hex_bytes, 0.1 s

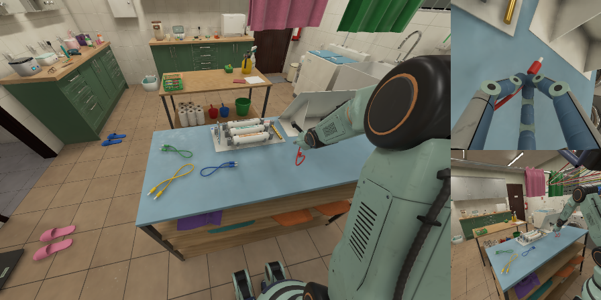R 378 505 551, 21 71 67, 96 -29 1, 0, tips 0 -7 148, 4 3 147, -7 7 148. Base. Head -12 46. Camera 609, 0 72 70, 100 0 0

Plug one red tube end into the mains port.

80D7C07C88217F4822FFF8007E780281980E80D7E780E80E800800800800800
